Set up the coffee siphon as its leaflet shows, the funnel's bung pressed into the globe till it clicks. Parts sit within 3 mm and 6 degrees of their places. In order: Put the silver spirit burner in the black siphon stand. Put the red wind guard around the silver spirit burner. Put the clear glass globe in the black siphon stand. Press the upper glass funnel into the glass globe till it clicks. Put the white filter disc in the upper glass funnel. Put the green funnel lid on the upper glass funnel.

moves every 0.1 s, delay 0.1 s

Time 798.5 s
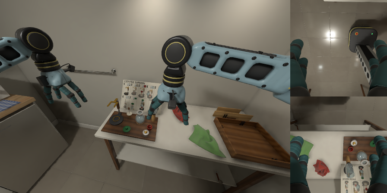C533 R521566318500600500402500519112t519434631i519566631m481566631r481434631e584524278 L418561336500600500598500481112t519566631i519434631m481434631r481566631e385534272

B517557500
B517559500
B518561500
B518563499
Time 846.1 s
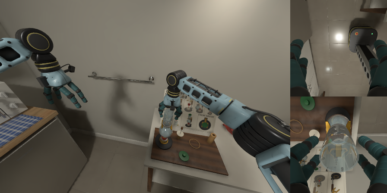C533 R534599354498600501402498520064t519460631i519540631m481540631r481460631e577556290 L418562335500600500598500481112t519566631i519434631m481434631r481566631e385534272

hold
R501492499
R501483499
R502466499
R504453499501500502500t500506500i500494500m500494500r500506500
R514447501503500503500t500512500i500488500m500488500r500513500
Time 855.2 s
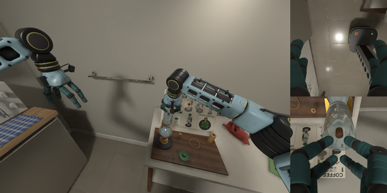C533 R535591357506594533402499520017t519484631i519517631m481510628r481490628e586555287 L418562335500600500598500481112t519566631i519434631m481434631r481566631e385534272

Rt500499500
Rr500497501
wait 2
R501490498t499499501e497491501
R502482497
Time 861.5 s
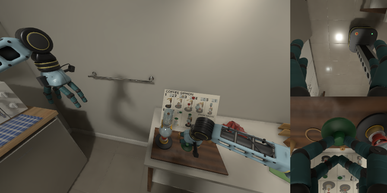C533 R561628333507594534402500520012t519487630i519515631m481504627r481494627e614570264 L418561336500600500598500481112t519566631i519434631m481434631r481566631e385534272

R488434510e488475518
R486434512e485475520
R484435514e481474522 Le501500501
R481437517e476472524
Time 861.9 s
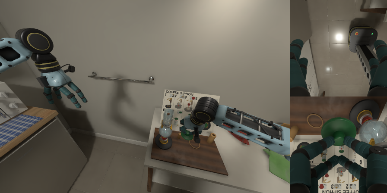C533 R557607337507594534402500520012t519487630i519515631m481504627r481494627e611562269 L418562336500600500598500481112t519566631i519434631m481434631r481566631e385534272

R478440521
R472445525
R468452529t499520490i501468481
R463469533i501468481
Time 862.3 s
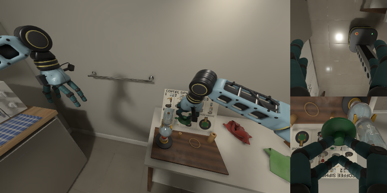C533 R550585344507594533402500520012t519487630i519515631m481504627r481494627e602552277 L418560336500600500598500481112t519566631i519434631m481434631r481566631e385533272

R462487535i501468481
R469506529i501468481
R479516520i501468480
R490516509i501468480
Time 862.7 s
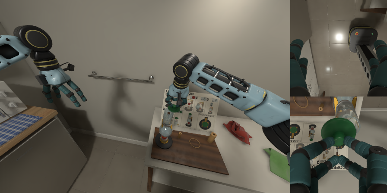C533 R538578355507594532402500520012t518487630i519515631m481504627r481494627e587547285 L418560336500600500598500481112t519566631i519434631m481434631r481566631e386533272

R497510503i501468480
Rt501521490i501467480
hold
hold
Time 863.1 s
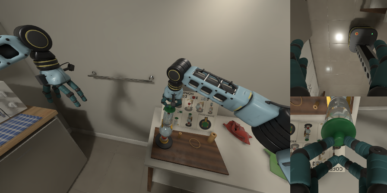C533 R535582357507594533402500520012t518487630i519515631m481504627r481494627e584549287 L418560335500600500598500481112t519566631i519434631m481434631r481566631e385533272

R501501498500500501500i501468480
R502502498500500503500i501468481
R502503497
R502504498
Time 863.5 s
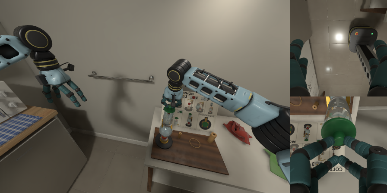C533 R535582357506594533402499520012t519487630i519515631m481504627r481494627e585549286 L418560335500600500598500481112t519566631i519434631m481434631r481566631e386533272

R501505498
R501505498
R500504498
R501504498t500520491i501468481
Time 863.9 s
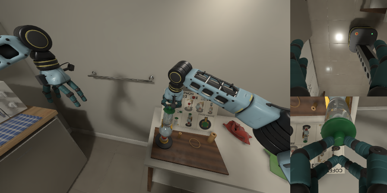C533 R535584357505594533402498520012t519487630i519515631m481504627r481494627e585551286 L418560335500600500598500481112t519566631i519434631m481434631r481566631e385533272

R501503499i501468481
Rt500515494i501475487m500484491r500516491
Rt500506498i500491497m500494497r500506497
R501499498t500499500i500501500m500501500r500499500
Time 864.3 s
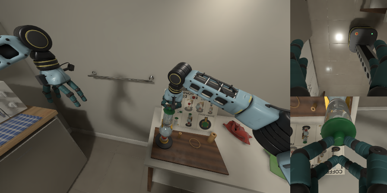C533 R535585357505594533402498520013t518486630i519515631m481505627r481494627e586551286 L418560335500600500598500481112t519566631i519434631m481434631r481566631e386533272

R501498498t500497500i500503500m500503500r500497500
Rt500495500i500504500m500505500r500495500
R501498499t500492500i500507500m500512502r500490502
Rt500494501i500505500m500513503r500489503
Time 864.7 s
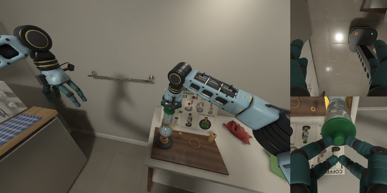C533 R535585357505594533402498520019t518483630i519518631m481508628r481491628e586551286 L418560336500600500598500481112t519566631i519434631m481434631r481566631e386533272

Rm500511503r500490503
Rm500507502r500493502
Rm500504501
hold
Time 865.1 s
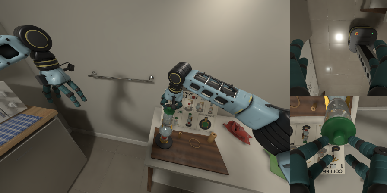C533 R535585357505594533402498520030t518477631i519523631m481520631r481480631e585551286 L418560335500600500598500481112t519566631i519434631m481434631r481566631e386533272

R501494498r500498500
R501485498m500501500
R503476495
R507470488
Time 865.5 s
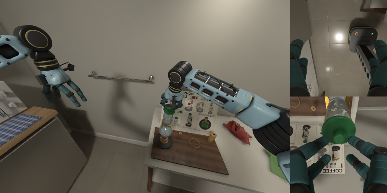C533 R535583357505594533402498520030t518477631i519523631m481522631r481477631e585550286 L418560335500600500598500481112t519566631i519434631m481434631r481566631e386533272

R515471476t500488500i500512500m500512500r500488500
R525477462t500477500i500523500m500524500r500476500
R533485450t500467500i500533500m500534500r500466500
R538491444t500469500i500534500m500534500r500466500e548501469
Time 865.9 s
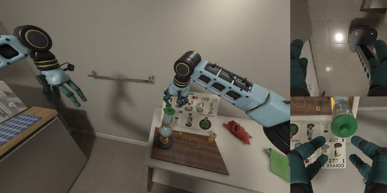C533 R539574351504594534402497520050t518466632i519532631m481532631r481468631e591547283 L418560335500600500598500481112t519566631i519434631m481434631r481566631e386533272

R539495442
R538497443t500490499
R533498449
R527498458
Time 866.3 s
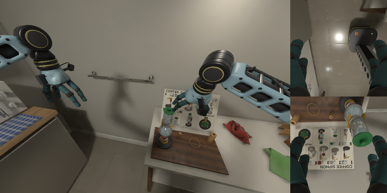C533 R551572333504594535402497520112t518435632i519565632m481565632r481435631e606548273 L418560336500600500598500481112t519566631i519434631m481434631r481566631e385533272

R519498471
R511499484
R505500493
R501500497
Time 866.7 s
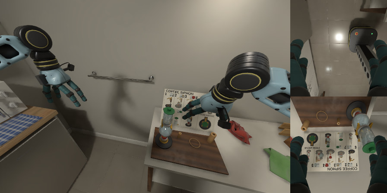C533 R558571323504594534402497520112t518435631i519566631m481566631r481434631e614549265 L418560336500600500598500481112t519566631i519434631m481434631r481566631e385533272

hold
hold
hold
hold
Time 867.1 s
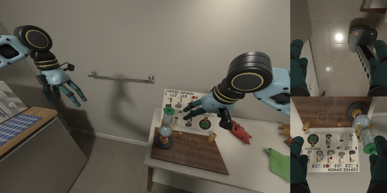C533 R558571322505594533402498520112t518435631i519566631m481566631r481434631e614549264 L418560336500600500598500481112t519566631i519434631m481434631r481566631e385533272

hold
hold
hold
hold
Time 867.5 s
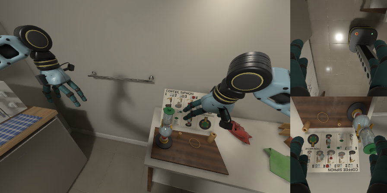C533 R558571322505594533402498520112t518435631i519566631m481566631r481434631e614549264 L418560336500600500598500481112t519566631i519434631m481434631r481566631e385533272

hold
hold
hold
hold
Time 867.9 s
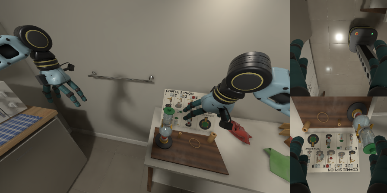C533 R558571322505594533402498520112t518435631i519566631m481566631r481434631e614549264 L418560336500600500598500481112t519566631i519434631m481434631r481566631e385533272

done
